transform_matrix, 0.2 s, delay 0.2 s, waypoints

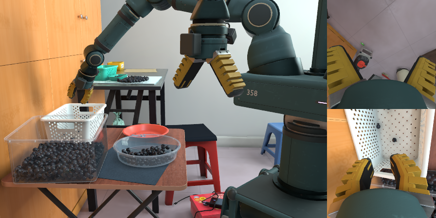R 407 -785 724, 17 -46 -87, -66 61 -45, 32. L 525 -8 858, 0 0 -100, 0 100 0, 87. Camera 958 353 953, -65 -72 -22, -74 67 0
right matrix: -0.732 -0.660 0.170 0.407 -0.652 0.605 -0.457 -0.785 0.198 -0.445 -0.873 0.724; gripper: 0.032
left matrix: -1.000 0.000 0.000 0.525 0.000 1.000 0.000 -0.008 0.000 0.000 -1.000 0.858; gripper: 0.087

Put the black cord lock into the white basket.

done
